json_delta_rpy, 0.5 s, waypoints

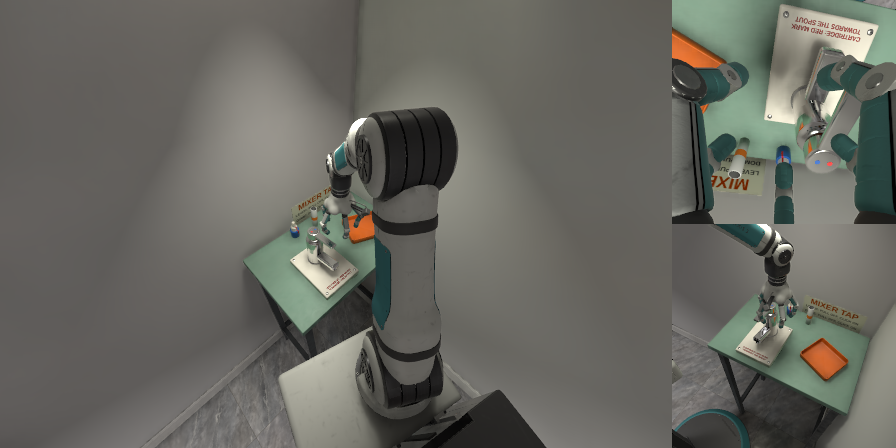R 535 -123 247, -1 0 -100, 44 90 -1, 92, tips 0 -57 147, 51 -17 147, 31 43 147, -31 43 147, -51 -17 147. Base. Head -26 47. Camera 14 151 887, 61 -30 -74, -44 -90 0

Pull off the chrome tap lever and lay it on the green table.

{"arm": {"position": {"x": 49.0, "y": 75.7, "z": -10.8}, "rotation": {"roll": 0.2, "pitch": -0.4, "yaw": -9.8}, "grip": 0.55, "thumb": {"thumb_x": 0.0, "thumb_y": 5.3, "thumb_z": -0.2}, "index": {"index_x": -2.7, "index_y": 1.3, "index_z": 0.0}, "middle": {"middle_x": -1.3, "middle_y": -1.4, "middle_z": 0.0}, "ring": {"ring_x": 1.3, "ring_y": -1.4, "ring_z": 0.0}, "little": {"little_x": 2.7, "little_y": 1.3, "little_z": 0.0}}, "base": {"forward": -0.1, "left": 0.1, "turn_left": 0.0}}
